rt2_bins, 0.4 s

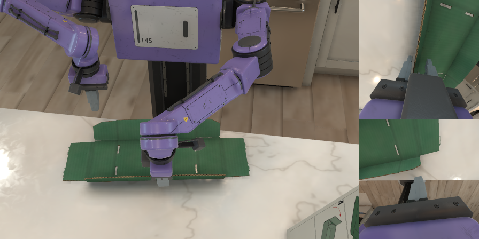R 400 -161 100, 0 0 -100, 13 -99 0, 0. L 579 53 46, -26 -4 -97, -96 -13 26, 36. Base. Camera 1260 197 928, -70 -10 -71, -12 99 -2

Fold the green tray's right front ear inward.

0 120 125 127 128 128 128 255 113 142 168 132 122 151 148 128 128 128
